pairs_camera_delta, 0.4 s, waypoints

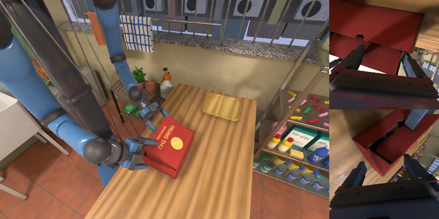R -62 185 612, 65 26 71, 37 -93 0, 94. L -7 81 734, 65 73 -18, 68 -47 56, 94. Base. Camera 1574, -5 -70 -71

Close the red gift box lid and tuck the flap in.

R: position x=-10 y=+13 z=+20 rotation rx=-3.6 ry=-1.1 rz=+3.8 | L: position x=-7 y=-21 z=+2 rotation rx=+3.7 ry=+4.6 rz=+5.7 | base forward=+0 left=+0 turn_left=-0.1
